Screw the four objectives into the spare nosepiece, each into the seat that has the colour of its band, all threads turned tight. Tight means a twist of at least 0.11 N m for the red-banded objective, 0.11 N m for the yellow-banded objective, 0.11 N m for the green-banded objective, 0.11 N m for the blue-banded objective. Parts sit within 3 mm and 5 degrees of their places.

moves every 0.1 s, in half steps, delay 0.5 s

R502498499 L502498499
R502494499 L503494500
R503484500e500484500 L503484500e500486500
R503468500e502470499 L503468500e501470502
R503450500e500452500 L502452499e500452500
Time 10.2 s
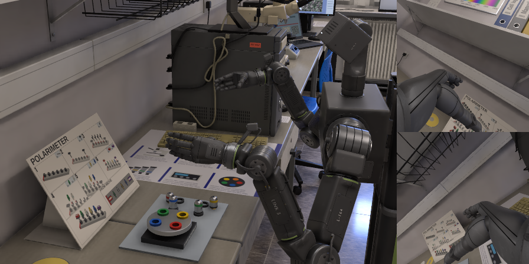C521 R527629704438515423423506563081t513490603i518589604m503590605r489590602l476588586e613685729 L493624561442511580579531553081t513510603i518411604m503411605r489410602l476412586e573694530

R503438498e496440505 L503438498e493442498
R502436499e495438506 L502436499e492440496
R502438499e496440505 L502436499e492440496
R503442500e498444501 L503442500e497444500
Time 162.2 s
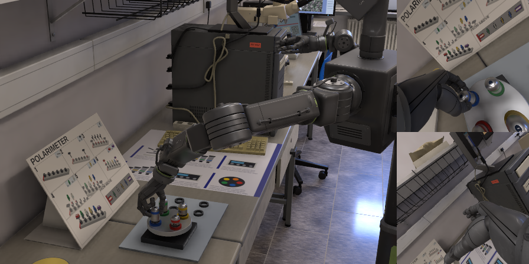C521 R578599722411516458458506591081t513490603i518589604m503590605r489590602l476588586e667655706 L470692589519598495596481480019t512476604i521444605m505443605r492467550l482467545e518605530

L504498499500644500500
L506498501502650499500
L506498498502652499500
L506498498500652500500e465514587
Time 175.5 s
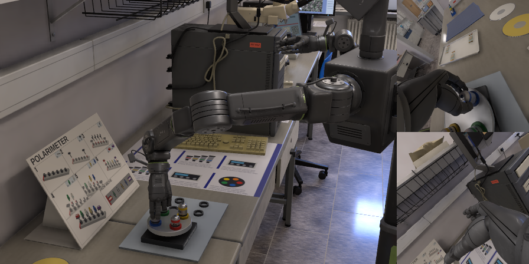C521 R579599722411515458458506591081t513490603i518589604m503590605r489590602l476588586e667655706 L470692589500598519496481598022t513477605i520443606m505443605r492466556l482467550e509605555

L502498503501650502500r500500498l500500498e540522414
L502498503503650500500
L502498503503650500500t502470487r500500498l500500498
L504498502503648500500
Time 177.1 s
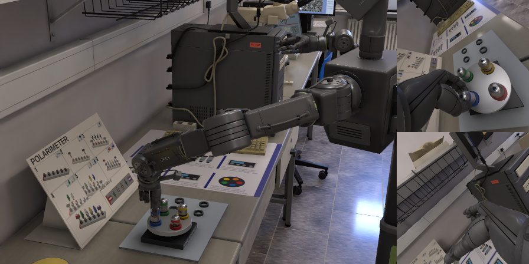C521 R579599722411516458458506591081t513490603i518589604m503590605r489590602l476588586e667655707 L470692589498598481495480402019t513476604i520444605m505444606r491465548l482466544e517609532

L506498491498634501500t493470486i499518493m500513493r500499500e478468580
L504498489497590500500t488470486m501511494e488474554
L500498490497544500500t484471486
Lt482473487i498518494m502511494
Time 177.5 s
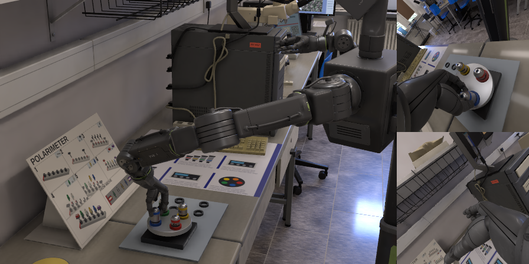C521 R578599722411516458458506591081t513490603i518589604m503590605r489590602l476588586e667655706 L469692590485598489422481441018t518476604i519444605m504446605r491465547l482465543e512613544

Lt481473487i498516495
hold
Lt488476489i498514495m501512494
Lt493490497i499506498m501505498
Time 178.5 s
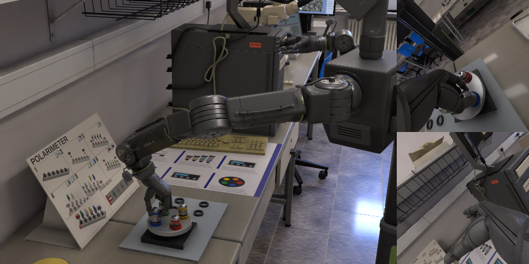C521 R579599722411515458458506591081t513490603i518589604m503590605r489590602l476588586e667655707 L470692589482598503402482506013t526473603i521446605m503448605r491464547l482465543e508609557

L504436499500394500500t491516501i499486500m502484499r500502505l500502504e515466431
L510432503505382496500t490516501i499487500m502485500r500501503l500501503e520464420
L519434505508378491500t493511500i500492500m501491500r500502505
L525436506516378485500t495506500i500497500r500501504l501501503
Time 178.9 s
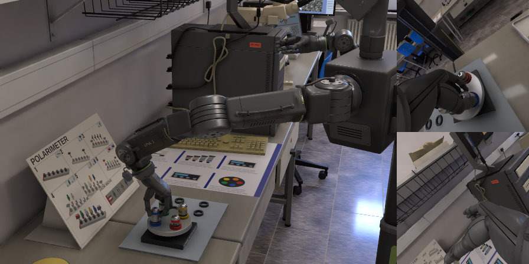C521 R579599722411515458458506591081t513490603i518589604m503590605r489590602l476588586e667655707 L470692589482598501402482503018t526475603i521443605m503444605r491464547l482465543e508609557

L528438507524380482500
L529438505529380485500
L534440505533382490500t499500500r500500501l500500502
L536444505530386497500
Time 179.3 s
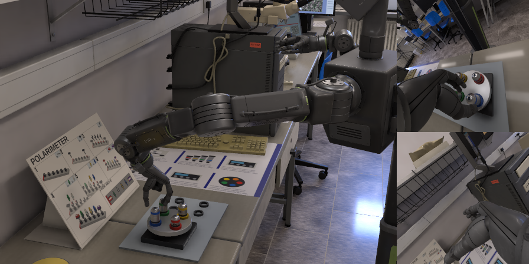C521 R579599722411515458458506591081t513490603i518589604m503590605r489590602l476588586e667655706 L470683589484598491415481451047t518489604i520430605m505430605r492465551l481467546e511603547

L538448507526394501500
L536458511520410503500
L530470513514428502500
L520482510508452501500
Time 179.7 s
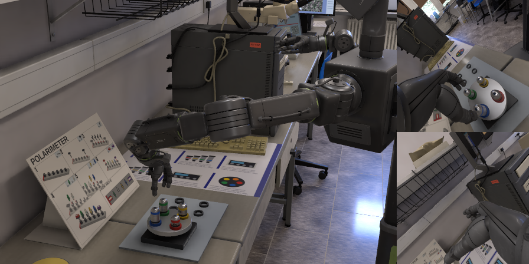C521 R579599722411515458458506591081t513490603i518589604m503590605r489590602l476588586e667655706 L474672590498600495467494406056t513495604i520427605m505427605r492466555l482468548e519601528

hold
hold
hold
hold
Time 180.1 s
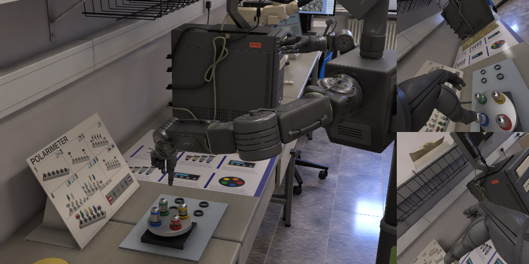C521 R579599721411515458458506591081t513490603i518589604m503590605r489590602l476588586e667655706 L480664592497600508528508405056t513495604i520427605m505427605r492466555l482468550e533604512

hold
hold
hold
hold
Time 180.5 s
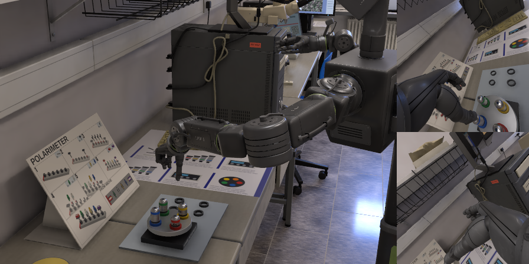C521 R579599722411515458458506591081t513490603i518589604m503590605r489590602l476588586e667655706 L482662593494599510548512413056t513495604i520427605m505427605r492466556l482468550e537605509

hold
hold
hold
hold
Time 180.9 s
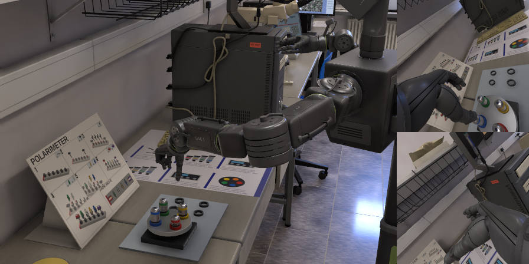C521 R579599722411515458458506591081t513490603i518589604m503590605r489590602l476588586e667655706 L482662593494599510548512413056t513495604i520427605m505427605r492466556l482467550e537605509

hold
hold
hold
hold
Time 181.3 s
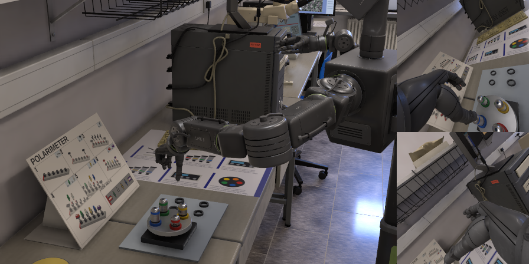C521 R579599722411515458458506591081t513490603i518589604m503590605r489590602l476588586e667655706 L482662593494599510548512413056t513495604i520427605m505427605r492466556l482467550e537605509

done
